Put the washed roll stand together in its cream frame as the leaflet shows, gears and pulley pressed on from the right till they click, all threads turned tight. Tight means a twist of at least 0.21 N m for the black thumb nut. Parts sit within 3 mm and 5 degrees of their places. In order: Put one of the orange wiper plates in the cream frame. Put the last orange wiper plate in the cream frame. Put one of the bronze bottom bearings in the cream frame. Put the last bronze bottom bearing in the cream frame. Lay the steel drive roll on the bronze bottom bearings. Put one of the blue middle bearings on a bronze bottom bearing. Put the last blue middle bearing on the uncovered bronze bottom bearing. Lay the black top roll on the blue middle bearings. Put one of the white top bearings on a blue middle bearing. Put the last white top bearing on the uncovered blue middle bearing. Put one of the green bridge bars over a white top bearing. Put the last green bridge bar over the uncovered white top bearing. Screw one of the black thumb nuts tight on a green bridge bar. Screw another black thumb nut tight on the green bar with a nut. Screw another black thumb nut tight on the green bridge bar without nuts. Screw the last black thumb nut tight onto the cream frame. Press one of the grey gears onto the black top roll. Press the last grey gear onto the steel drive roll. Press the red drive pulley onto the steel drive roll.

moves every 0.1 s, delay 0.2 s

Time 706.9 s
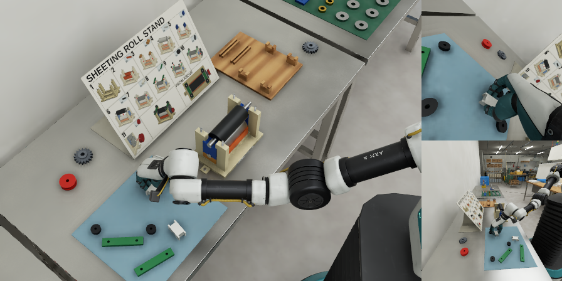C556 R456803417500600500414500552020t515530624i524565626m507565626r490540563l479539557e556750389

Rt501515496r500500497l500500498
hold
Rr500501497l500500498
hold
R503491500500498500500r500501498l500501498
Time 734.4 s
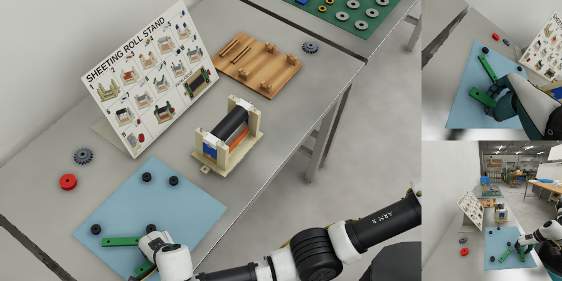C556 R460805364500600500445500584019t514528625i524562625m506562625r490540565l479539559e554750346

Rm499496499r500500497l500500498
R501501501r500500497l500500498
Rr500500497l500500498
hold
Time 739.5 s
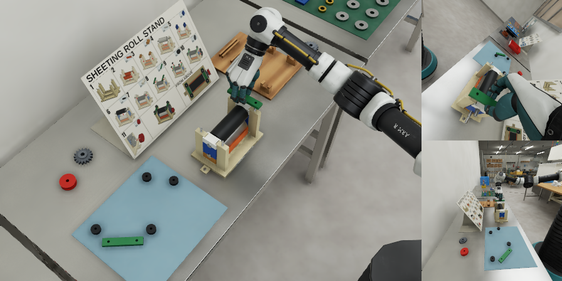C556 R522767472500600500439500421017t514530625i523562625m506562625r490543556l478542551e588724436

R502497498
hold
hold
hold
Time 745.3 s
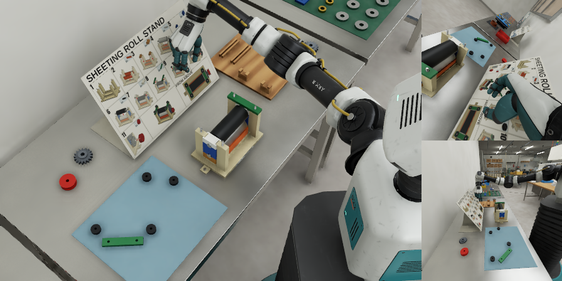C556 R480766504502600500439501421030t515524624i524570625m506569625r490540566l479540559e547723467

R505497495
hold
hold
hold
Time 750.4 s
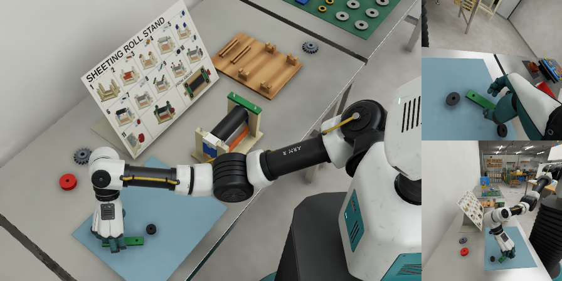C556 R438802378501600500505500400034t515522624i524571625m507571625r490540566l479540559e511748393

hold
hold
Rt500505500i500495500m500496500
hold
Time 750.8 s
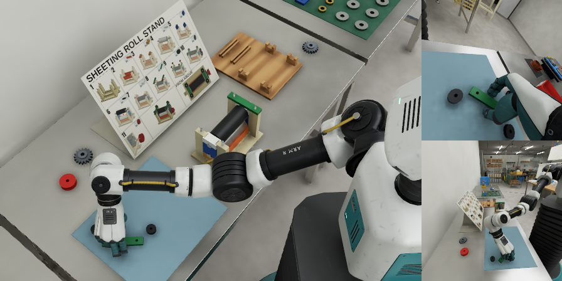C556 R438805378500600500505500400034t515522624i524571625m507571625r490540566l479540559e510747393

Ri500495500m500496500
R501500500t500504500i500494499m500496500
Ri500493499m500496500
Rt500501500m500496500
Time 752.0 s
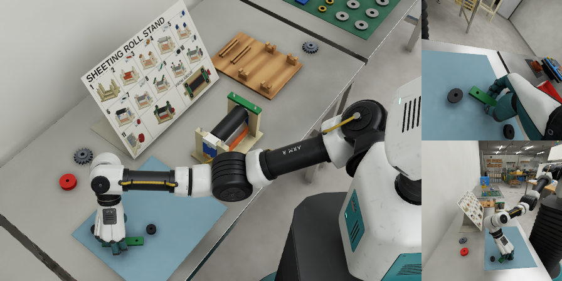C556 R438805378500600500506500400018t515531624i523564625m506563625r490540563l479540556e510747393

Rr500500497l500500498
hold
R501494500r500501497l500500498
R501485500
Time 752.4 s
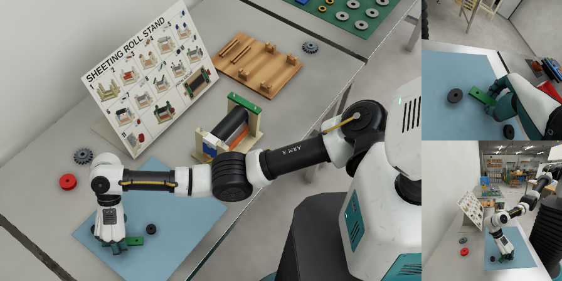C556 R438805378500600500506500400017t515531624i523563625m506563625r490540559l479540554e510747393

R501477499
R502475498r500501499l500501499
R502480498
hold
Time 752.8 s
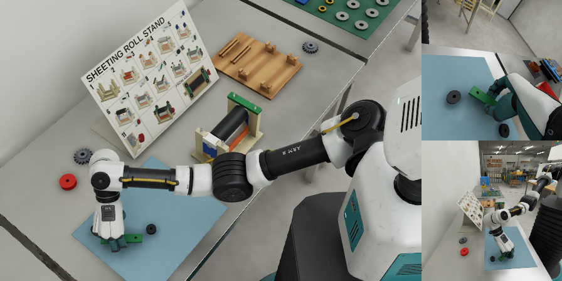C556 R438799378500600500506500400017t515530624i523563625m506563625r490541557l478541552e511748393

R501495499r499501499
hold
hold
hold
hold
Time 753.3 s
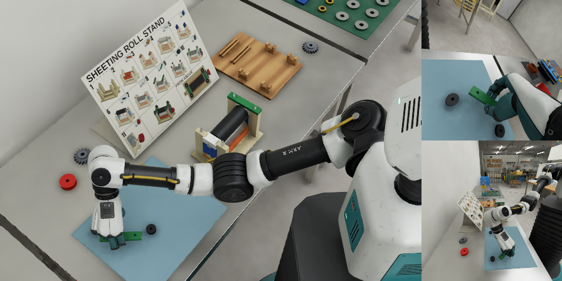C556 R438796378500600500506500400017t515530624i523563625m506563625r490542556l478542551e511748393

R501498501
R500498502
hold
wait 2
B500502497
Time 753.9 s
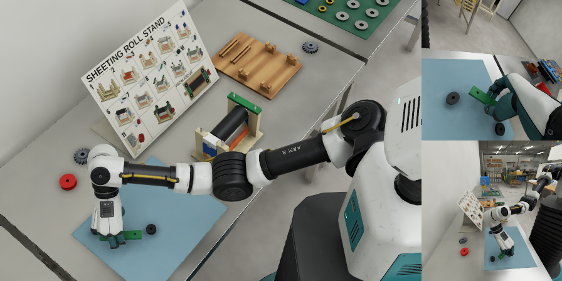C556 R437797379500600500506500400017t515530624i523563625m506563625r490542556l478542551e511747393

B499510487
B499522471
B499534454
B499543442
B499548435
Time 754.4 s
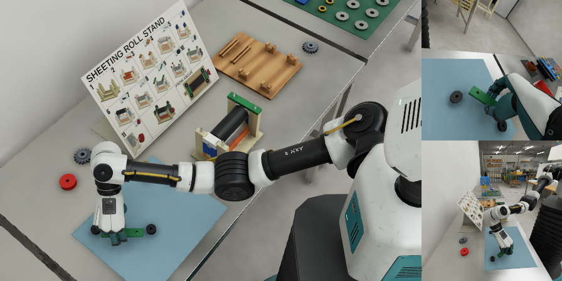C556 R440797382500600500500500400017t515530624i523563625m506563625r490542556l478542551e515748390

B499549434
B499545438
Rt500512497i500494499r500501499 B499538447
B499528461
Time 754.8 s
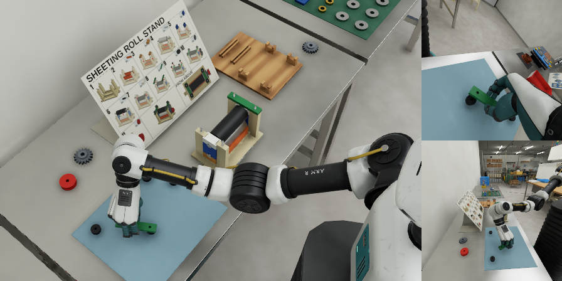C556 R449796387500600500481500402017t515530624i523563625m506563625r490542556l478542551e525747383

B500516479
hold
hold
hold
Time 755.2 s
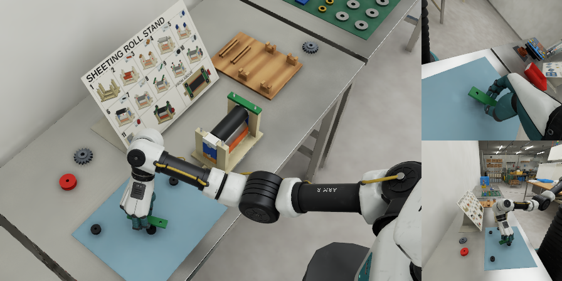C556 R454796390500600500471500404017t515530624i524563625m506563625r490543556l478542551e528747380

hold
hold
hold
hold
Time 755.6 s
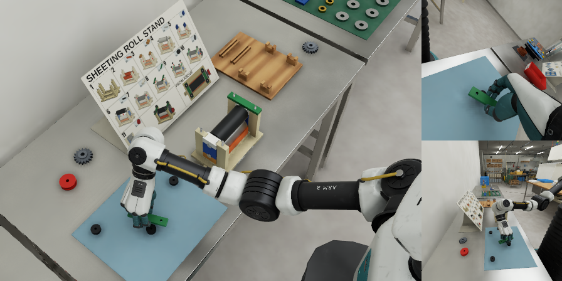C556 R454797392500600500471500404017t515530624i524563625m506563625r490543556l478542551e528748380

hold
hold
R509491508500502500500
R518485517500504500500
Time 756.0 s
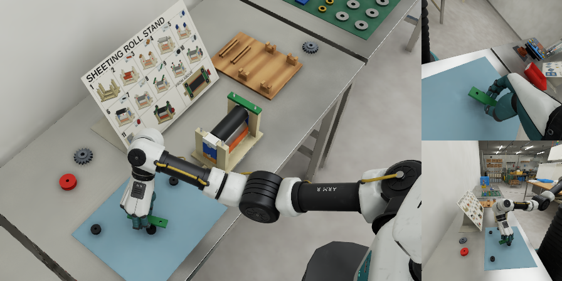C556 R454797391500600500471500404017t515530624i524563625m506563625r490543556l478542551e528747380

R527479528500506500500
R532475533500507500500
R535472537500508500500
R535472537500508500500
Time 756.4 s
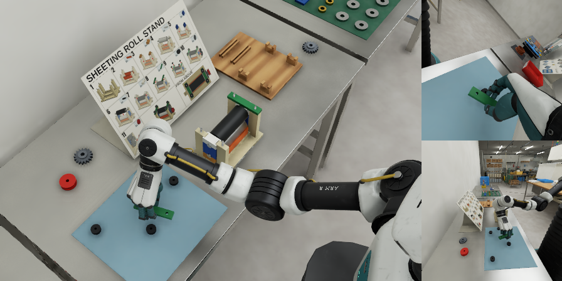C556 R461791400500600500465500406017t515530624i524563625m506563625r490543556l478542551e536754387

R535472538500508499500
R534472537500507499500
R534472537500507500500
R534472537500508500500
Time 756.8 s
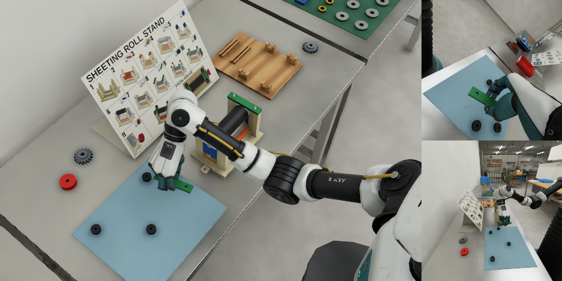C556 R475780416500600500455500411017t515530624i524563625m506563625r490543556l478542551e549755401

R535473538499508500500
R534473536499508500500
R530476532500507500500
R525482526500506500500
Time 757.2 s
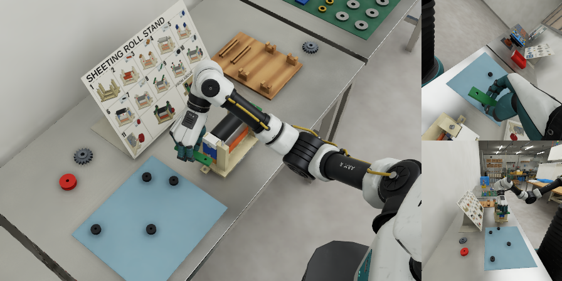C556 R489770432500600500446500416017t515530624i524563625m506563625r490543556l478542551e563750417

R517496517
R510507509500502500500t502513496m500493497
R504508503
R501502500
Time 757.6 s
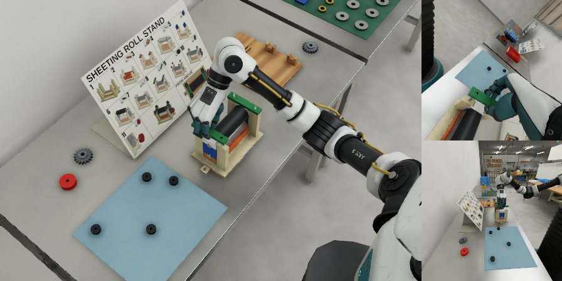C556 R497766441500600500440500420017t515530624i524563625m506563625r490543556l478542551e572746423

hold
hold
hold
hold
hold
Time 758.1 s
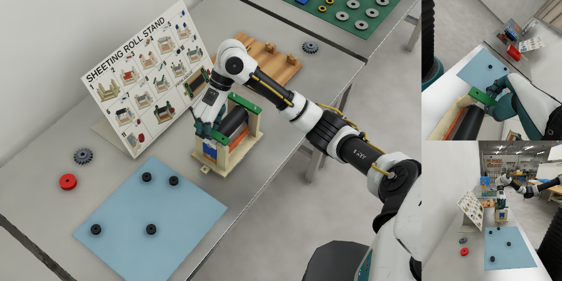C556 R498768442500600500440500420017t515530624i524563625m507563625r490543556l478542551e572746423

R501499499499500499500
R501500500499500498500
R500501500
R499500500500501499500
R500500498
R501498497500500500500
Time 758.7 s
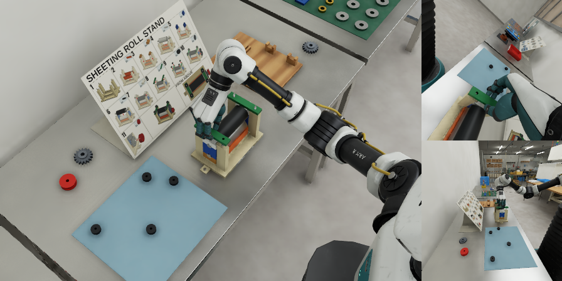C556 R498769443502600499440500420017t515530624i524563625m507563625r490543556l478542551e571747422

R502498498
R502498499
hold
R501498500
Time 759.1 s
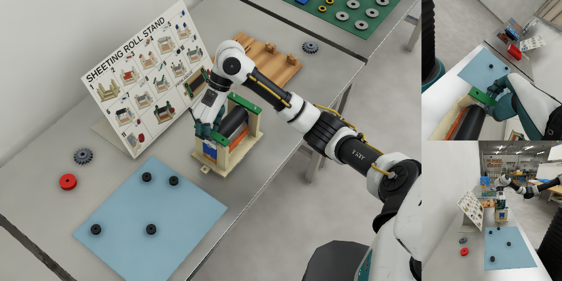C556 R498769442502600499439500420017t515530624i524563625m507563625r490543556l478542551e571747423

R501498500
R500498499
R500499498
R500500498
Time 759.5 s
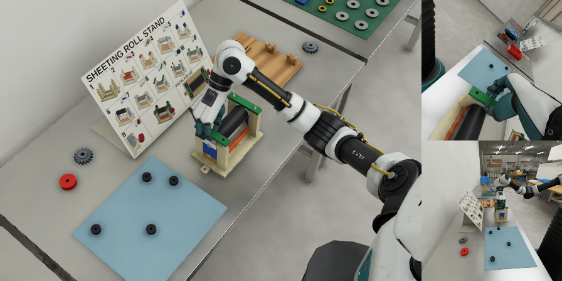C556 R498770443502600499439500420017t516531624i524563626m507563625r490543556l478542551e571747422

R501499498
hold
hold
hold
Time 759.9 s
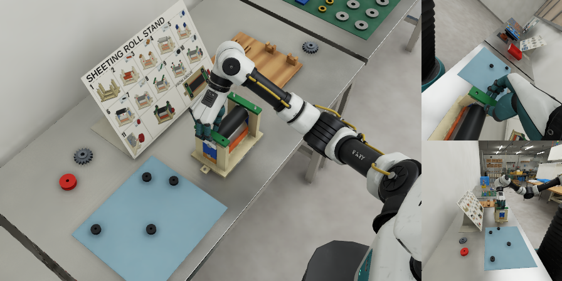C556 R498770443502600499439500420017t516531624i524563626m507563625r490543556l478542551e571747422

R501503499
R501508499t500509498i499495499m499495498
R501507498t500503499i500498499m500498499
Rt500499500i500501500m500501500
Rt500497500i500503500m500503500
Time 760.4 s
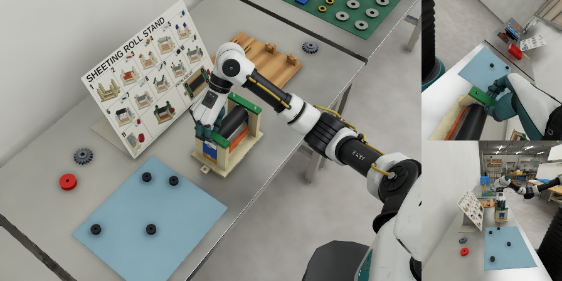C556 R498773443502600499439500421018t515530624i524563626m506563625r490543556l478542551e571748422

Rt500496500i500505500m500505500
Rt500495500i500505500m500505500r500499504l501498502
Rt500497500r500499503l501498503
Rr500498506l500498506
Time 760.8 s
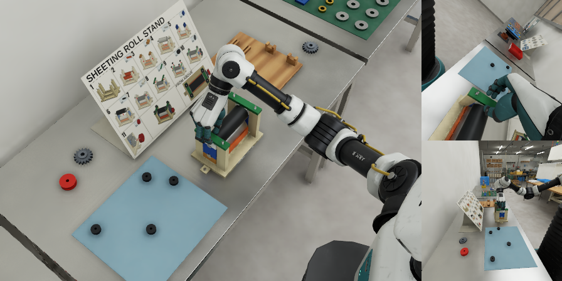C556 R498773442502600499439500420026t515526624i524567626m507567625r490543556l478542551e571748422

R500497499r500499504
R500490499
R500483499r500500502l501500502
R501480499r500500502l501500502
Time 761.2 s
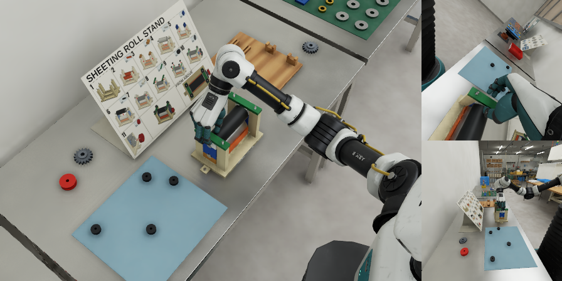C556 R498773443502600499439500420030t515524624i524569626m507569625r490541562l478539557e571748422

R501481498r500500502
R501488498r500500502
hold
hold
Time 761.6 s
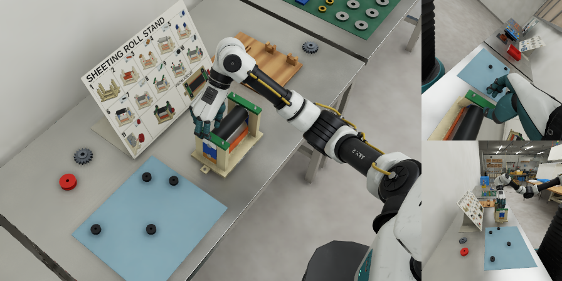C556 R498766443502600499439500420030t515524624i524569626m507569625r490541564l479539559e570745423

R500498499
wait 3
Rt500499500i500502500
Rt499492502i498511502m499493496
Rt500479502i497524502m498478478
